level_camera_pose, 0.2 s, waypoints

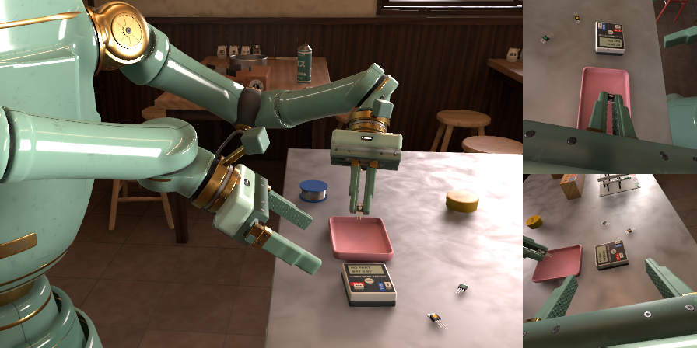R 55 320 559, 82 57 0, 0 0 -100, 100. L 155 344 708, -16 74 -65, -98 -2 22, 9. Camera 400, 0 38 93, 100 0 0
R514580390582557500500500400100 L539586427484574435402498522009

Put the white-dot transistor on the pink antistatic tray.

R512578390582557500500500400100 L539588429483571432403499523000
